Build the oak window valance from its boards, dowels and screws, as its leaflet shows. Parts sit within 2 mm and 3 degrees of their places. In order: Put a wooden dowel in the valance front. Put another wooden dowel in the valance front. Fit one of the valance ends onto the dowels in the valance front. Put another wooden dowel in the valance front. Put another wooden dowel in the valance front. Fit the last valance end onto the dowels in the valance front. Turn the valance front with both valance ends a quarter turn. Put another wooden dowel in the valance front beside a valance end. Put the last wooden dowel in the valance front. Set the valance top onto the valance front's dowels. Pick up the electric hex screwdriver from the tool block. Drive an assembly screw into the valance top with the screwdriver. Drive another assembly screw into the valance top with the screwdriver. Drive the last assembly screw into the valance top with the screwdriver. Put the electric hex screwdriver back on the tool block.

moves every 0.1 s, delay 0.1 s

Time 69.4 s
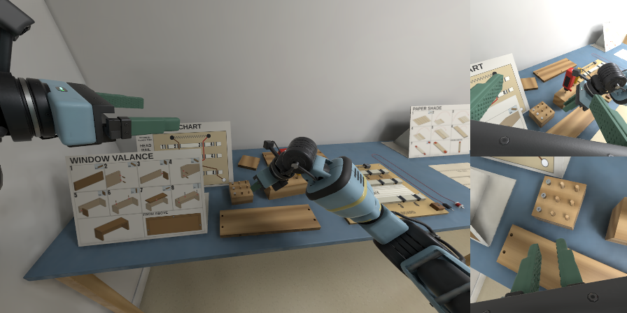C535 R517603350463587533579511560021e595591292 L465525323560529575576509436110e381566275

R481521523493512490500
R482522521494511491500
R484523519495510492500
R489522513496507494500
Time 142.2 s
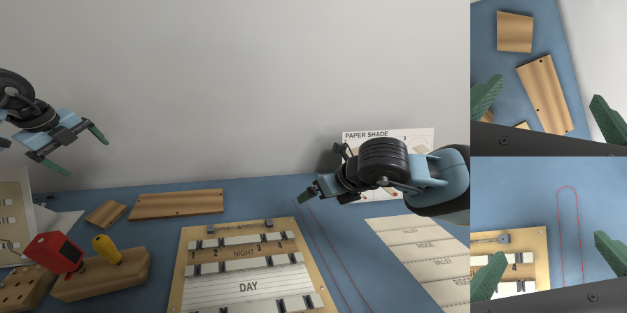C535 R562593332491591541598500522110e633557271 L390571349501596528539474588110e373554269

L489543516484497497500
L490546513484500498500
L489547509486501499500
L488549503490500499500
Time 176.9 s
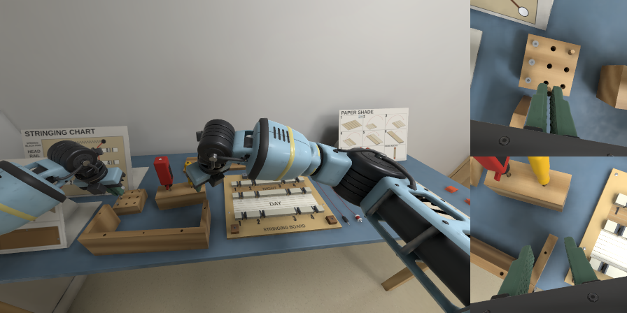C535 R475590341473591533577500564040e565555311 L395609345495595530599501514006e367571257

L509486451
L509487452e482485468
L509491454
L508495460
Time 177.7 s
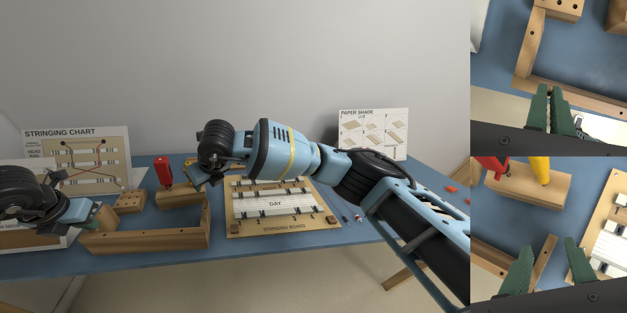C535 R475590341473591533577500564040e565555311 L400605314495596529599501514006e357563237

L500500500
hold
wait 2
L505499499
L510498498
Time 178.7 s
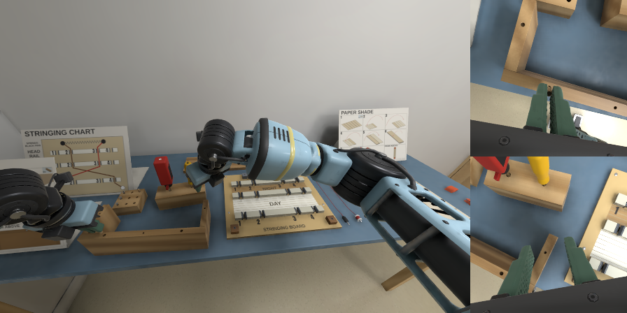C535 R476590341473591533577500564040e565555311 L404605313495596529599501514006e358564239

L500500500
hold
L500501500
L500503500
L500505500
L500506501
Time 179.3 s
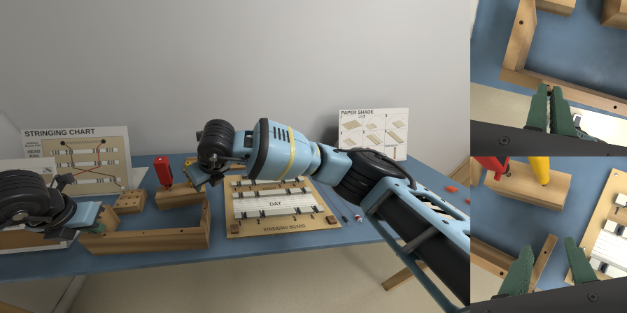C535 R476590341473591533577500564040e565555311 L405606313496596529599500514006e358565239

L500506501
L500505500
L500504500
L500503500
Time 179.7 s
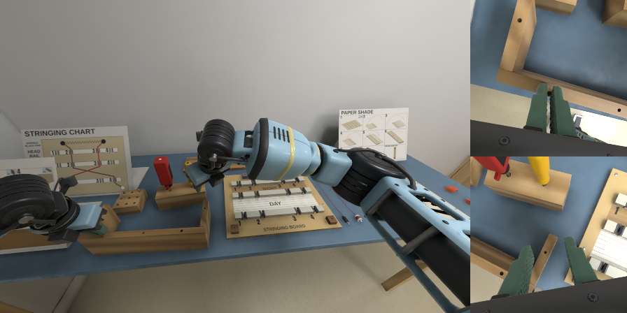C535 R476590341473591533577500564040e565555311 L405608313496596529599501514006e358566238

hold
hold
L500506500
L500510500
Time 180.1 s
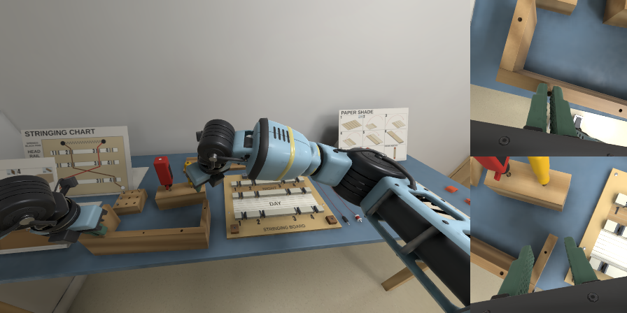C535 R475590341473591533577500564040e565555311 L405608313495595529599501514006e358566238

L500512500
L500514500
L500514500
L500514500
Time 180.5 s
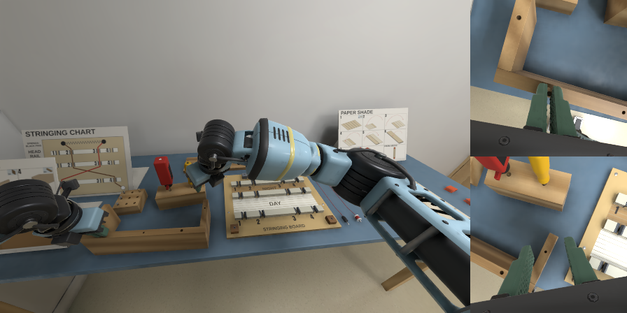C535 R475590341473590533577500564040e565555311 L404610314495595531599501514006e358566238

hold
L500512500
L500507500
L500503500
L500502500
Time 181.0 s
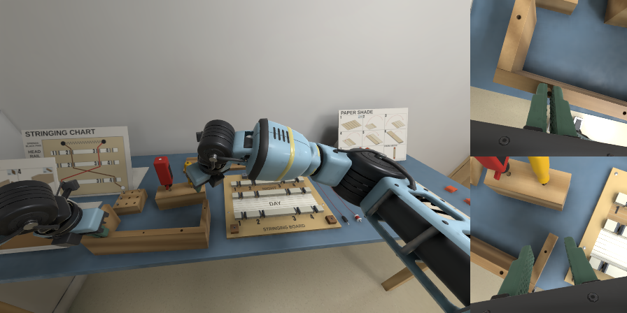C535 R475590341473591533577500564040e565555311 L404611313495595531599501514006e358566238

hold
L500501500
hold
L500501500500500500514
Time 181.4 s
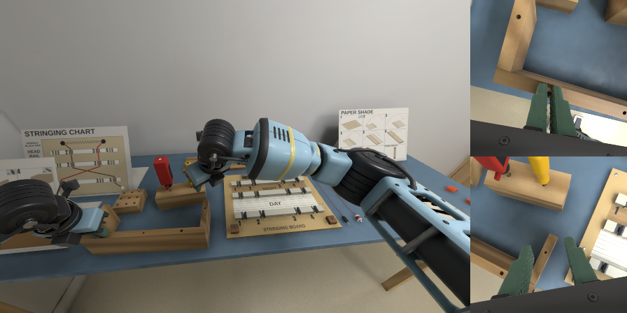C535 R475590341473591533577500564040e565555311 L405610313495595530599500514006e358566238

hold
hold
hold
L500500500499500500500
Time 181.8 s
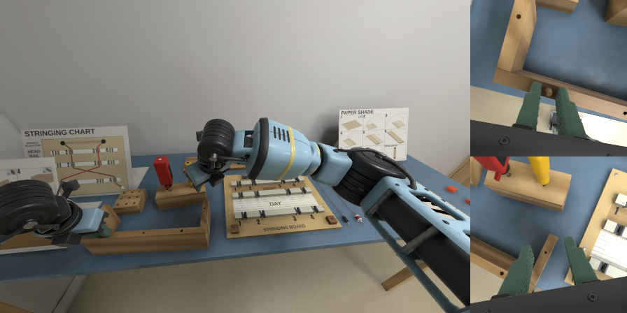C535 R476590341473591533577500564040e565555311 L405611313495595530599501514020e358566238

L500496500496500499500
L500491500493499499500
L500489500491500499500
L500490500491500499500
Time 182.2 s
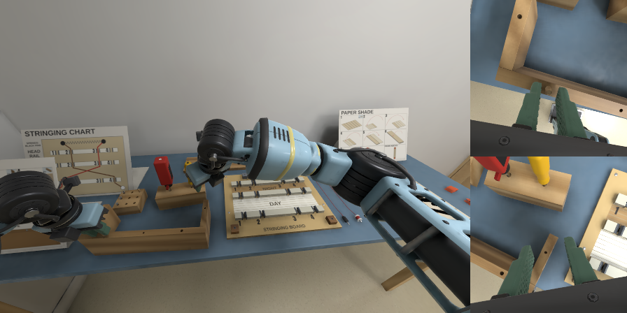C535 R476590341473591533577500564040e565555311 L405608313496597522599500514020e359566240

L500494500494500499500
hold
L500500500
hold
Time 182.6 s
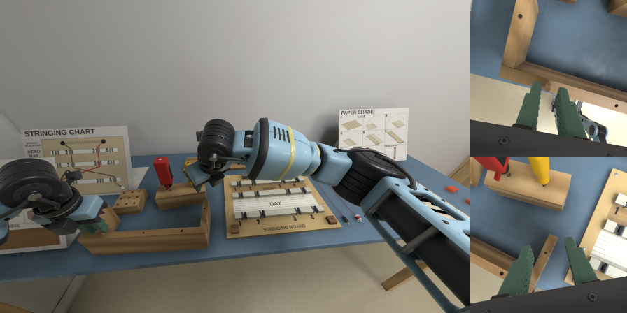C535 R476590341473591533577500564040e565555311 L405606313497599515599500514020e360567244

L500501500499500500480
L500501500496500499500
L500502500492500499500
L500504500490500499500
L500507500490500499500
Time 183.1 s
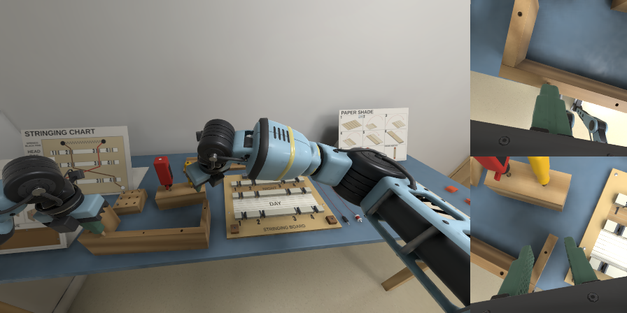C535 R476590341473591533577500564040e565555311 L405606313498600509599500514000e361567247

L500509501494500499500
L500511500
L500514500
L500518500
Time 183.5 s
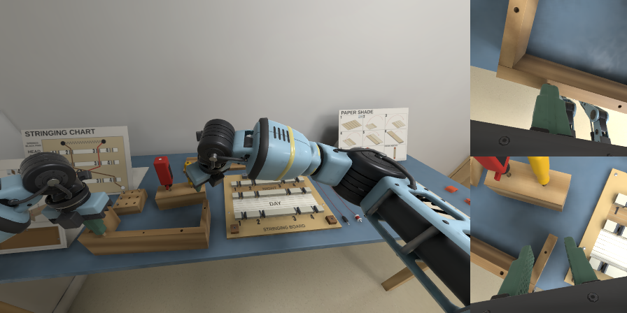C535 R475590341473590533577500564040e565555311 L404608314500600501599500514000e363569250

L500521500
L500521500
L500521500
hold
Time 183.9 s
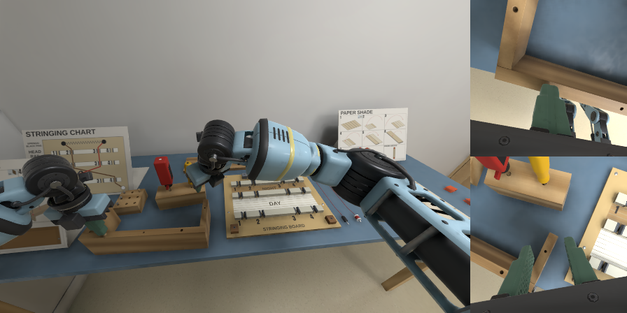C535 R475590341473590533577500564040e565555311 L404610314499600501599500514000e363569251

hold
hold
L500506500499500500520
L500494502
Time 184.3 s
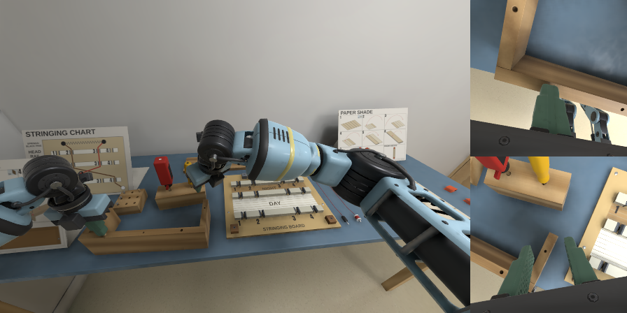C535 R475590341473590533577500564040e565555311 L404610314499600501599501514000e363569250

L498486516502500500500
L496482532506500501500
L496494543507500501500
L494506550508500501500e514501523
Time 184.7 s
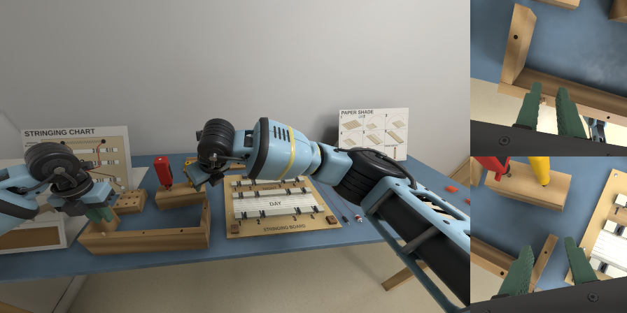C535 R475589341473590533577500564040e565554311 L404605323499600505599501514020e365569255

L493512553509500501500
L493512553509500502500
L494513552509500502500
L494513552509500501500
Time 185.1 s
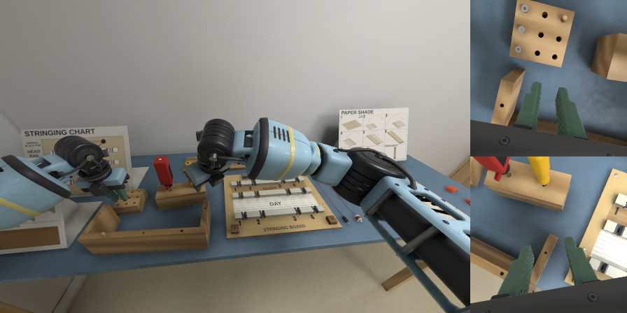C535 R476590341473591533577500564040e565555311 L401610345497599517599501514020e372570265

L494514548508500501500
L494516541507500502500
L496517528506500502500
L498516515
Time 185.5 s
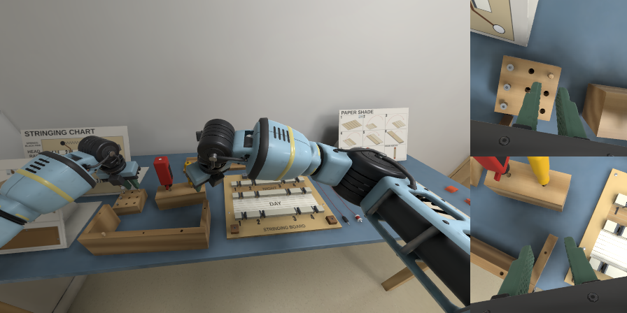C535 R476590341473591533577500564040e565555310 L399616364495596526599501514020e382572275

L499510506502500500500
L499504501
hold
hold
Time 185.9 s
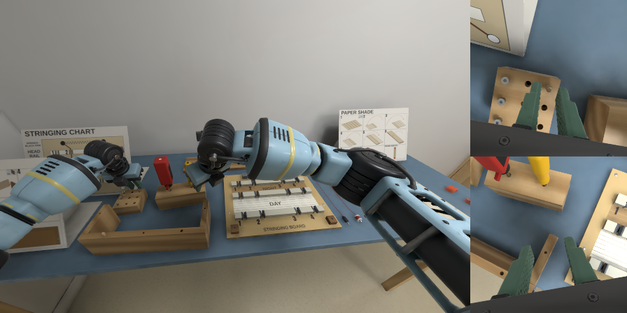C535 R475590341473590533577500564040e565555311 L398619367495596529599501514020e384573276

L501507501
L501513501
L501514500
L501510500
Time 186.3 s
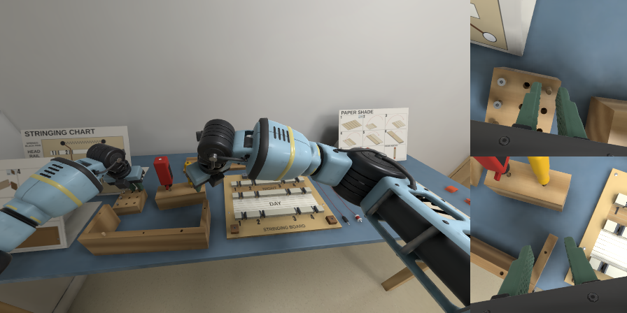C535 R476590341473591533577500564040e565555311 L398624367495596529599501514020e385575276

L501505500
L500502500
hold
hold
L500500500500500500480
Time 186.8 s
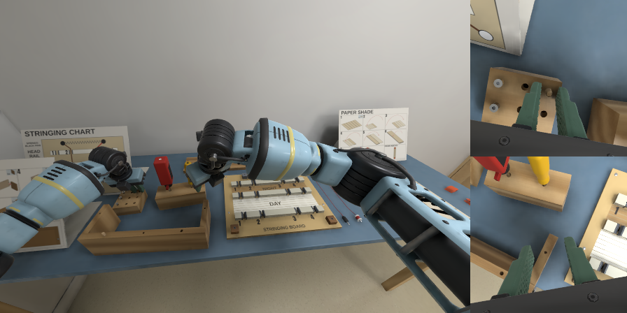C535 R476590341473591533577500564040e565555311 L399625367495596529599501514020e385575276

hold
hold
hold
R502500500 L500498500
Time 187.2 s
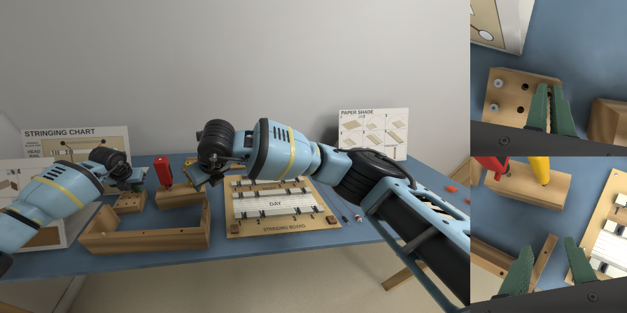C535 R476590341473591533577500564040e565555311 L399625367495596529599501514006e385575276

R512498498500502500500 L500487500
R525495497500505500500 L503475497
R538493495500507500500 L514473484500503500500
R546492493500508500500 L525478470500506500500
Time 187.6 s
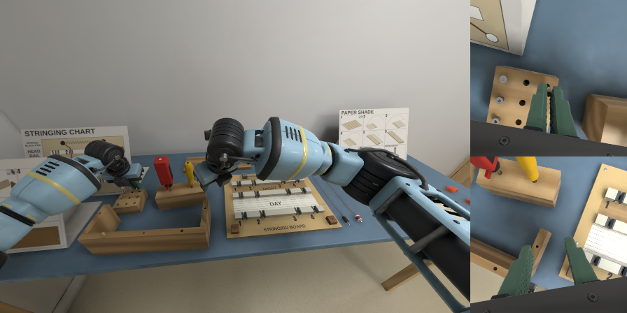C535 R483588340474590534580500560040e570554310 L400618366495595529599501513006e384573276

R549491493500509500500 L531484462499508500500
R549491493500509500500 L533487460499508500500
R550491493500509500500 L533489459499508499500
R550491493499509500500 L534490459499508499500
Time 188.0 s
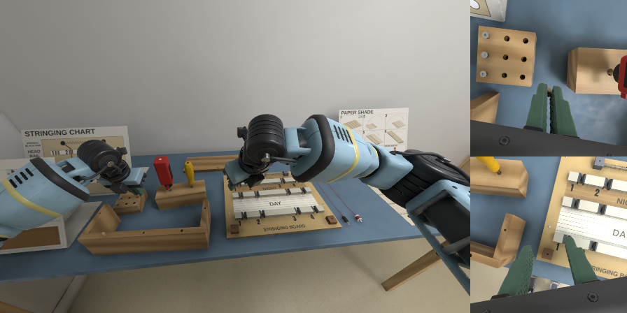C535 R504584336479590538587500549040e588554307 L413611349498595530600501502006e377573269

R549491493499509499500 L535490460499509500500
R549491493499510499500 L537491462499509500500
R550491493500510500500 L540491466499510499500
R549491494500509500500 L544492470499511499500
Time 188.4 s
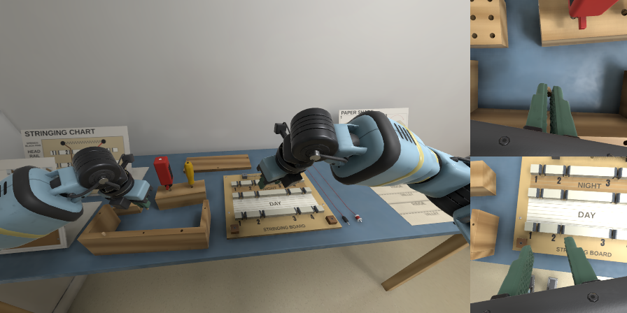C535 R529580333485590541594500534040e610552296 L431605331504596529599501486006e374573265

R546492494499508500500 L547492474499511500500
R540493495499507500500 L548493477500511500500
R531495496500506500500e522494479 L546495479500511500500
R522497497500504499500 L541499482499511500500
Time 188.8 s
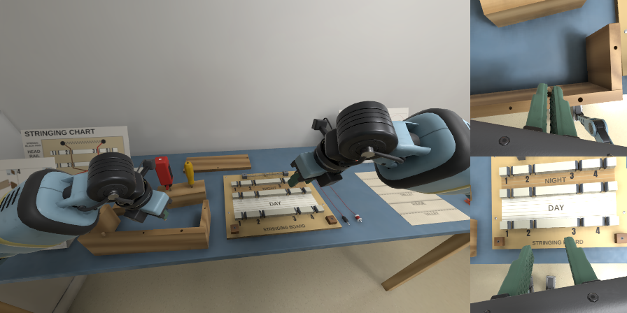C535 R545577330488590541597501525040e620551287 L449602321508596529596501472006e379575271

R511498498 L529506488499508500500
L515511494
L506509498500501499500
hold
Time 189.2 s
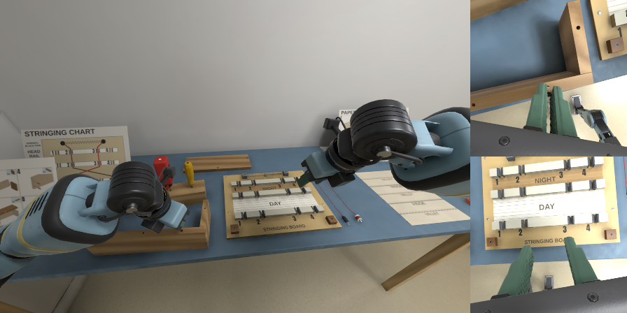C535 R550576329490590542597500522040e625550283 L460605316510596527593501463006e386577276

hold
hold
L499502499
R500500500 L498504499
L498505500501501500500
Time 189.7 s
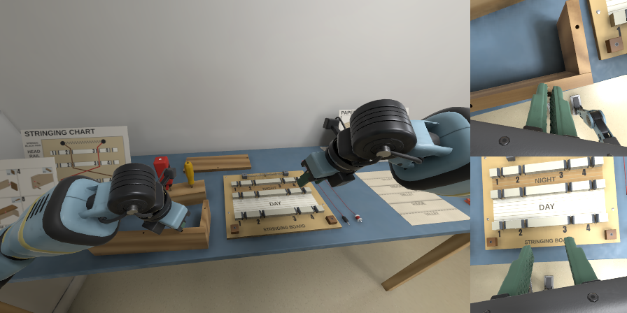C535 R550576329490590542597500522040e624550283 L460606316511596527593500463006e386578275

L500506500
L500506500
L500504500
L500502500
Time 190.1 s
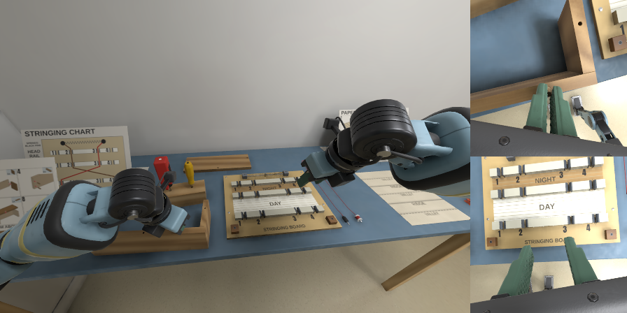C535 R550576329490590542597500522040e625550283 L460608316511595528593500462006e385579274

hold
hold
L500506500
L499511500
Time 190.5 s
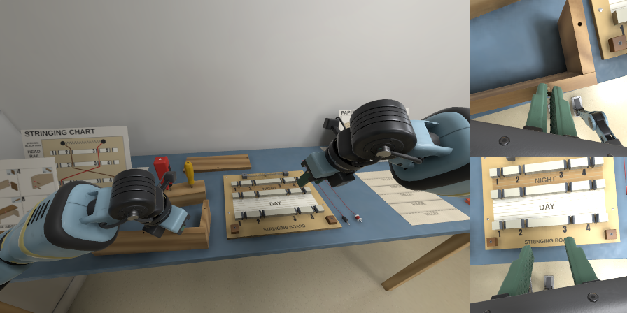C535 R550576329490590542597500522040e624550283 L460608316511595528593501462006e385579274

L499513500e499502498
L499515500
L499515500
L499515500
